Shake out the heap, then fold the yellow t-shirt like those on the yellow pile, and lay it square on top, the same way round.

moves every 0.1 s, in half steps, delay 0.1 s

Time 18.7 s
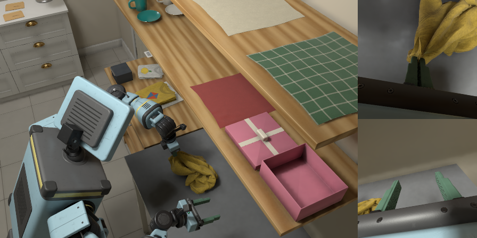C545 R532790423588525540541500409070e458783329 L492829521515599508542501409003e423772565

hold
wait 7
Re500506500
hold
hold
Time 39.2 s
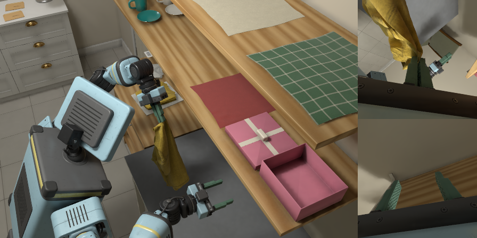C545 R542761423591510540462480590070e449741338 L484739490535579449580446472003e413739557

R476538517542504549500e503508496
R470534520542504549500e503508496
R467532524542504547500e501508496
R463528527540504547500e502506498
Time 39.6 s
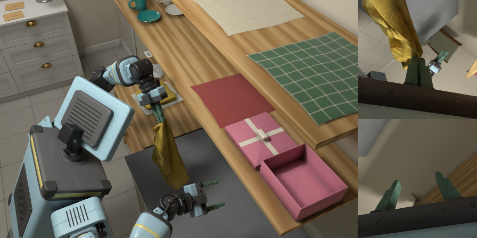C545 R536769426585530544480441578070e450743337 L484739490535579449580446472003e413739557

R461524527538502548500e501508496
R457520529538502548500e501508496
R455518530538504548500e501508496
R451514530536504548500e501508496
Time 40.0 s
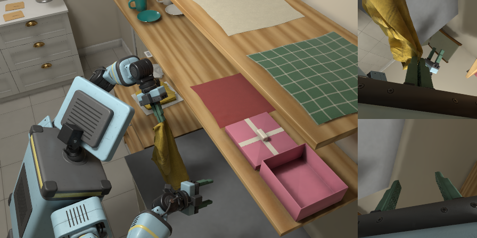C545 R529774432575542551504420560070e450745336 L484739490535579449580446472003e413739557

R452508532534502546500
R452504532532500544500
R449502530532502544500
R449498528529502543500
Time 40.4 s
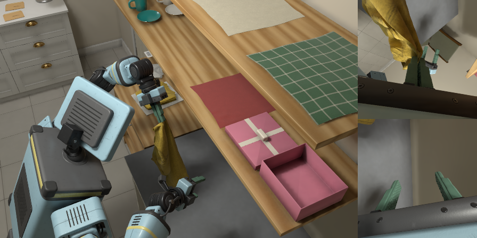C545 R519776438560551562535414537070e451747335 L484739490535579449580446472003e413739557

R451494528527500543500e502506498
R453492526527500541500e500504498
R453488526525502539500
R453486524523500539500
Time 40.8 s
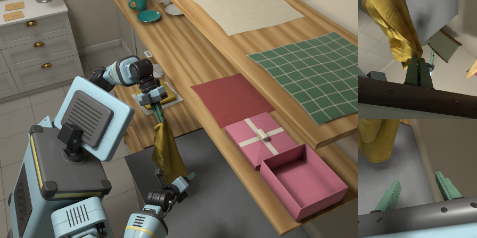C545 R508776444543554572562424519070e451748334 L484739490535579449580446472003e413739557

R456484522521500538500e504510498
R460484519521500536500e500506498
R460482517518500534500e500504498
R462480515518498532500e501508496
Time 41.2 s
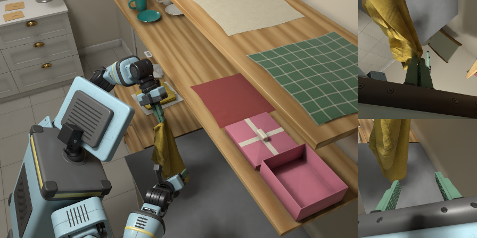C545 R497772450528551582584446505070e451750334 L484739490535579449580446472003e413739557

R465480514516498532500e501506496
R467482514516498530500e502506498
R469480512513500527500
R473480509513500525500
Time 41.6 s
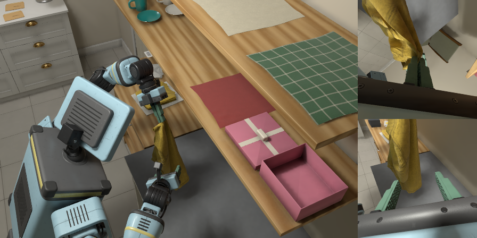C545 R489768453515545588594467500070e451751333 L484739490535579449580446472003e413739557

R475482507511498523500
R477484507511498521500
R481484506508498519500e500502498
R482486504508498517500e498498500
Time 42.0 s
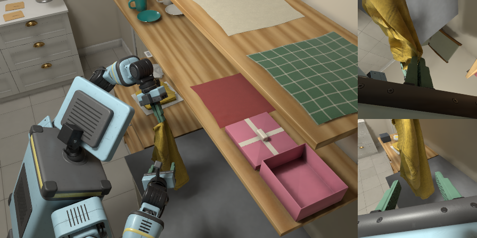C545 R484764454509540591598482499070e452752333 L484739490535579449580446472003e413739557

R484488504506500515500e498500498
R486490504505500511500e500502500
R490492503505498509500
R494492501503498508500
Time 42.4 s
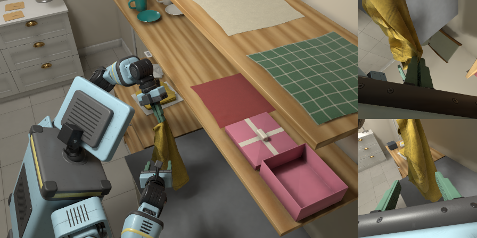C545 R480761456503536593600496498070e452752333 L484739490535579449580446472003e413739557

R496494500503500506500
hold
R498500500500500502500
hold
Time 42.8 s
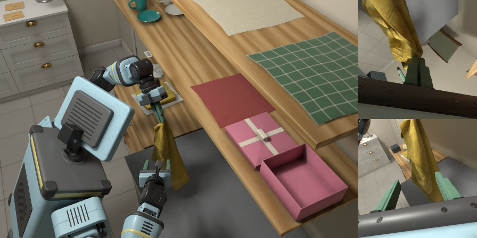C545 R479760456501534594600500499070e452753333 L484739490535579449580446472003e413739557

hold
hold
R502500500500502500500
R508502501500504498500
R516502502500508498500
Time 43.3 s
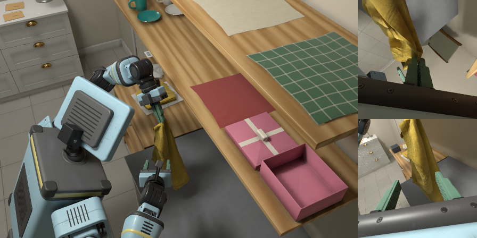C545 R479760456501534594600500498070e452753333 L484739490535579449580446472003e413739557

R523502503500512498500e500492504
R529502503500514498500e500492504
R532502502500516498500e499490506
R536500502502518498500e497486506
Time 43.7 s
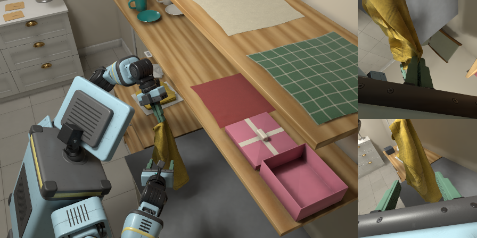C545 R483760456508534594600499492070e452751333 L484739490535579449580446472003e413739557

R541496503503520496500e497484506
R541492503505520493500e497480508
R539490503507518495500e495480509
R535486504509516493500e493478509
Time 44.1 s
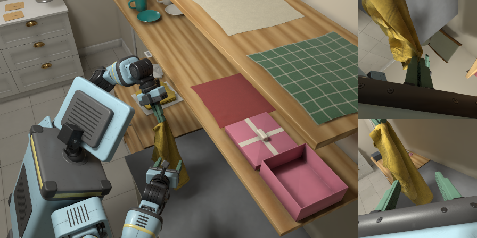C545 R492760457523532592597496477070e451748335 L484739490535579449580446472003e413739557

R531482506511514493500e495478511
R525478507513510492500e493476511
R519480508513506492500e493476511
R509480511513502492500e494476513
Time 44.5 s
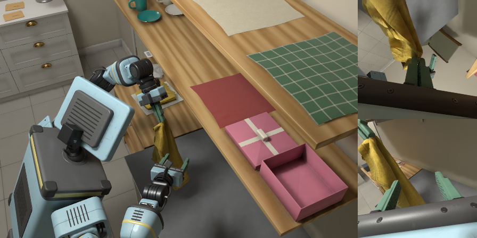C545 R499756458534523591594494467070e450743337 L484739490535579449580446472003e413739557

R499484512511498495500e494476513
R492488513509494495500e492478513
R486492514508490497500e494478513
R478496515504486498500e494478513
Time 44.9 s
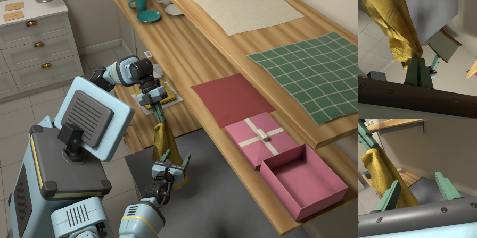C545 R499753461534514593594492467070e449738340 L484739490535579449580446472003e413739557

R473504513500482500500e494478513
R471512512498482502500e494482513
R469518510495482505500e494482513
R467522508491482505500e494482513
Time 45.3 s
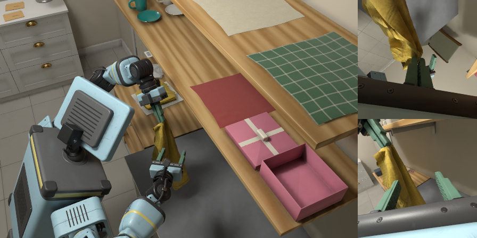C545 R494753464522512597597492478070e447734342 L484739490535579449580446472003e413739557

R468526504489482505500e494482513
R472530501489484505500e495484511
R476528499489486505500e495488511
R479528496487488508500e495488511
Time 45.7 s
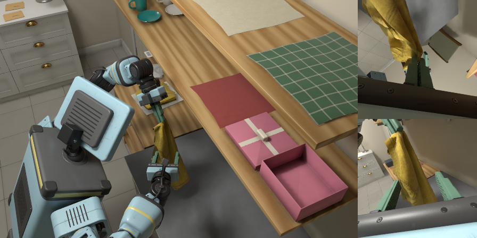C545 R487758465509520598600495492070e446731345 L484739490535579449580446472003e413739557

R481524496489490505500e495490509
R485520496490492503500e497492506
R490516497492494503500e499494504
R494510497494498503500e499496504
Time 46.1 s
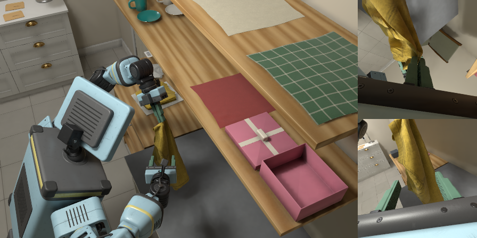C545 R483764464501528596600499500070e445729346 L484739490535579449580446472003e413739557

Re498498502
hold
hold
R501508510500500500495
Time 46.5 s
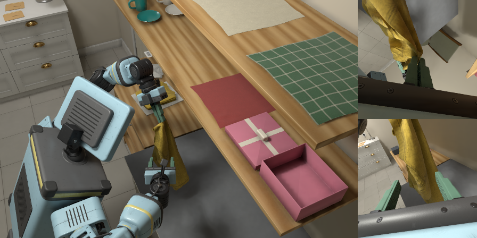C545 R482765463500531595600500501070e445728347 L484739490535579449580446472003e413739557

R504518518500498500490
R505522522
R505520522
R502516530
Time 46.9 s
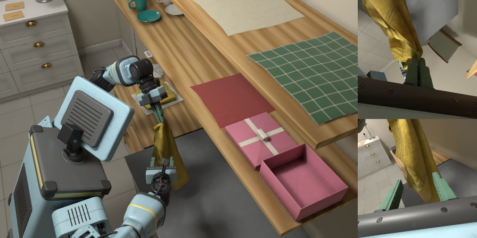C545 R483768467499531595600500501060e450729348 L484739490535579449580446472003e413739557

R499514538500500500495
R499514544
R501512540
R501508524
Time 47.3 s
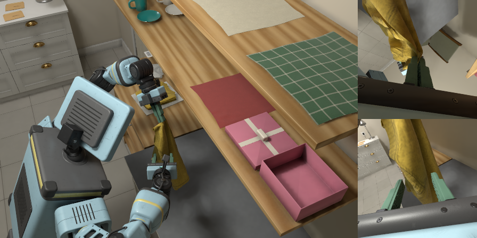C545 R483772474499531595600500502055e458731353 L484739490535579449580446472003e413739557

hold
hold
hold
hold
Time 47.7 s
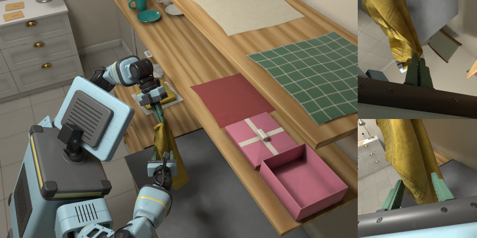C545 R483773477499531595600500501055e461732355 L484739490535579449580446472003e413739557

hold
hold
hold
R500500500500500500480
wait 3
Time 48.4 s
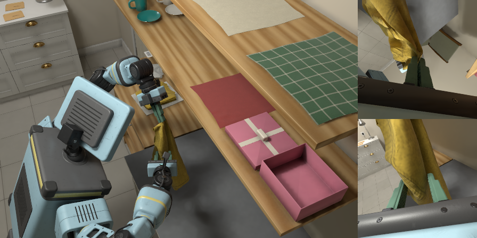C545 R483773477499531595600500501035e461732355 L484739490535579449580446472003e413739557

R500500500500500500480
hold
hold
hold
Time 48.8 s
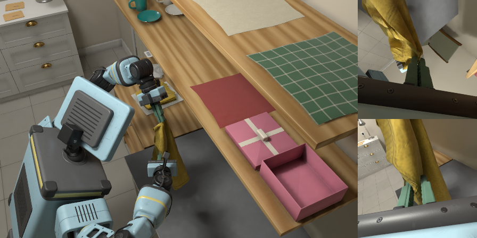C545 R483773477499531595600500501015e461732355 L484739490535579449580446472003e413739557

R500500500500500500493
R500500500500500500493
R500500500500500500495
hold
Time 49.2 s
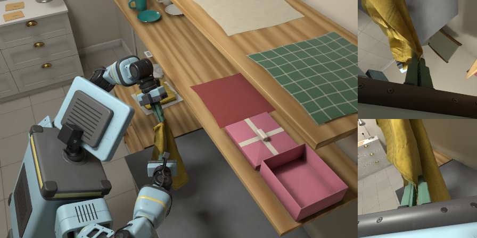C545 R483773477499531595600500501006e461732355 L484739490535579449580446472003e413739557

hold
hold
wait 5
R506490499492496499500 L499504506497492506500
R512482497486492498500 L499506510496484513500
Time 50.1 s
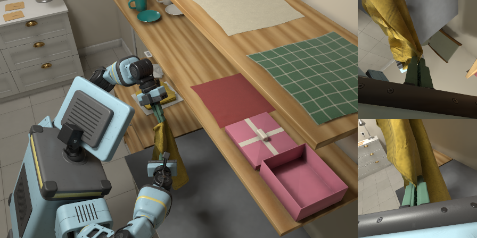C545 R483773477499531595600500501003e461732355 L484739490535579449580446472003e413739557

R511478495483490496500e459442539 L498506514494482515500
R511478493483490496500e470460532 L498506514494482515500
R515478490481490496500e477470529 L499508512494482517500
R515478490481490496500e485476526 L499508512494482517500
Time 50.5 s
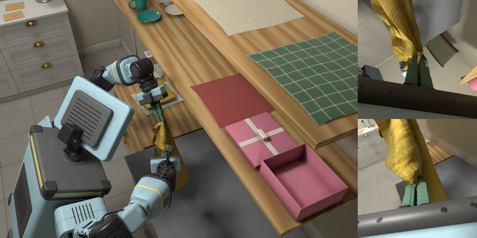C545 R485768476493541591600498508003e453721363 L483740493533580450587454484003e413739558

R513478492484490498500e493484523 L499506512494482515500
R513478492484488498500e497488523 L499506512494482515500
R513478492483488496500e502492520 L499508512494482515500
R513476492483490496500e510498515 L499506512492482515500
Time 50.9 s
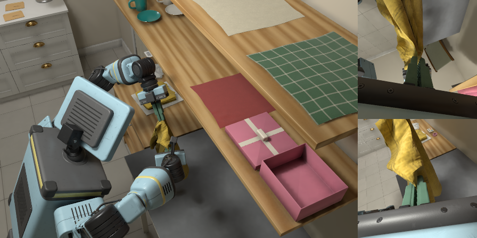C545 R489763474487553584599497517003e450717368 L483742495531581450593464499003e412739559

R513478492483490496500e516504512 L497506510492482515500
R515478492483488496500e520506514 L497508512494482515500
R515478492483488496500e522508513 L499508512494482515500
R515478490483490496500e524508515 L499506512494482515500
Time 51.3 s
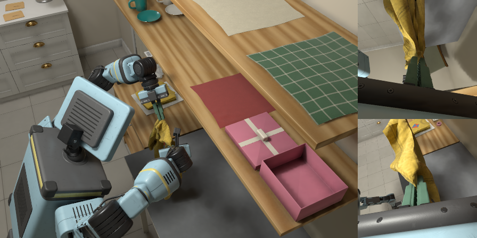C545 R491759473483562576597497524003e453717371 L483743497529581449596473512003e411739561

R515478490484490498500e526510515 L499506512494482515500
R513476490484488498500e528512517 L497506512494482515500
R513476492483488496500e530516518 L499508512494482517500
R515476492483490496500e533518520 L499506512494482515500
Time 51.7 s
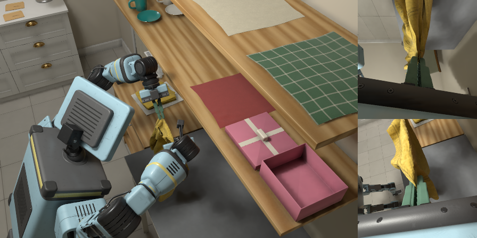C545 R495753470478573565594498533003e459719374 L482745500527582449595486528003e410739562

R515476490483490496500e537520522 L499506512494482515500
R515478490485490496500e537524522 L497506512494484515500
R509488493492494499500e524516515 L499504508495490509500
R504496498e509506505
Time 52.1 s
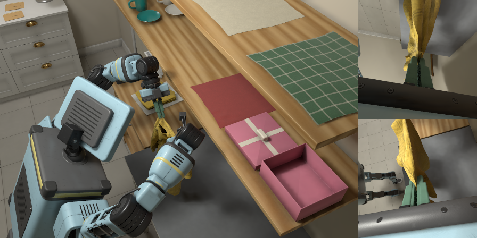C545 R497749469477580555592500540003e466724379 L482746502524582448592497539003e410740563

Re502500500
hold
hold
hold
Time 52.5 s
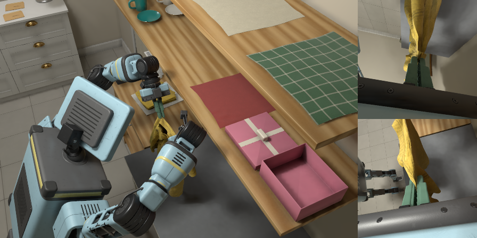C545 R498748468476582552591501541003e467724380 L482747503524582447591500542003e409740563

hold
hold
hold
hold
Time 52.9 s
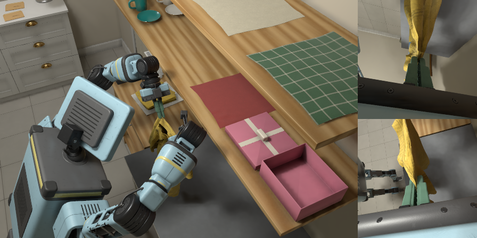C545 R498748468476582552591501541003e467724380 L482747503524582447591500542003e409740563

hold
hold
hold
hold
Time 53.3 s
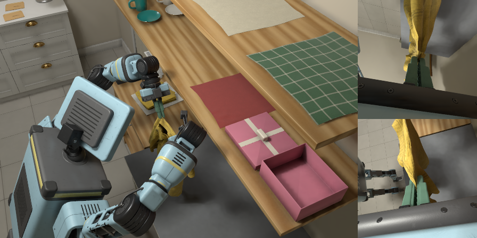C545 R498748468476582552591501541003e467724380 L482747503524582447591500542003e409740563

hold
hold
hold
hold
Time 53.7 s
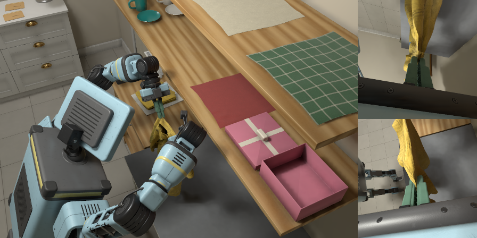C545 R498748468476582552591501541003e467724380 L482747503524582447591500542003e409740563

hold
hold
hold
hold
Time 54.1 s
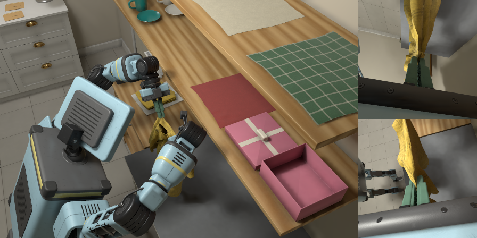C545 R498748468476582552591501541003e467724380 L482747503524582447591500542003e409740563

hold
hold
hold
hold
